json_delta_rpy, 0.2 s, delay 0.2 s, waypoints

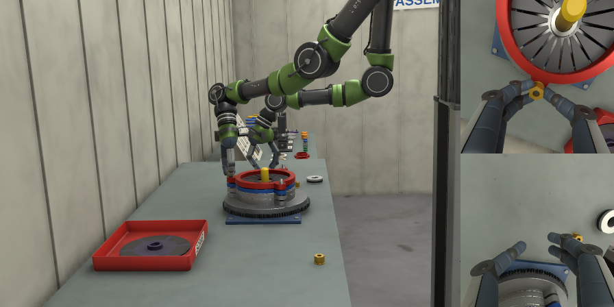R 487 -242 81, -8 -3 -100, -95 -29 8, 34, tips 0 -26 146, 12 25 146, -12 25 146. L 578 1 125, 2 -8 -100, -27 96 -9, 10, tips 0 15 144, 12 -14 146, -12 -10 146. Base. Camera 336 1608 519, 14 -97 -20, -99 -13 -6

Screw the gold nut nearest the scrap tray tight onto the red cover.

{"right": {"position": {"x": 0.2, "y": 0.1, "z": 0.2}, "thumb": {"thumb_x": 0.0, "thumb_y": 0.3, "thumb_z": -0.5}, "index": {"index_x": 0.0, "index_y": -0.4, "index_z": 0.0}, "middle": {"middle_x": 0.0, "middle_y": -0.2, "middle_z": 0.0}}, "left": {"position": {"x": 1.2, "y": 0.5, "z": 2.1}, "rotation": {"roll": 1.0, "pitch": 0.3, "yaw": -39.0}, "grip": 0.00, "thumb": {"thumb_x": 0.0, "thumb_y": -31.8, "thumb_z": -18.9}, "index": {"index_x": 0.0, "index_y": 25.9, "index_z": -13.0}, "middle": {"middle_x": 0.0, "middle_y": 23.7, "middle_z": -12.9}}, "base": {"forward": -0.3, "left": -0.1, "turn_left": 0.0}}
